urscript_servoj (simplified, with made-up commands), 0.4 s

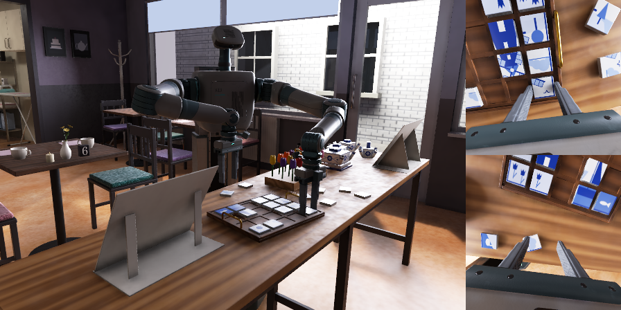R joints 90 31 -107 132 -102 78 73, 423 -105 833, 0 0 -100, 48 -88 0, 68. L joints 81 21 -98 73 85 -77 -107, 702 119 769, 0 0 -100, -35 94 0, 54. Torso joints 666. Base. Camera 1804 -591 1276, -91 33 -23, 34 94 1
right: servoj([1.5689, 0.5375, -1.8589, 2.2959, -1.7729, 1.3595, 1.2764])
right: rq_move(119)
left: servoj([1.4128, 0.3610, -1.7156, 1.2674, 1.4857, -1.3383, -1.8617])
left: rq_move(147)
set_torso([0.666])
set_base([0.000, 0.000, 0.0000])

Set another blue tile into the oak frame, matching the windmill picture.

right: servoj([1.5667, 0.4515, -1.8325, 2.3435, -1.7653, 1.3897, 1.4061])
left: servoj([1.4702, 0.4292, -1.6845, 1.3779, 1.5087, -1.4010, -1.7381])
set_base([0.000, 0.000, 0.0001])
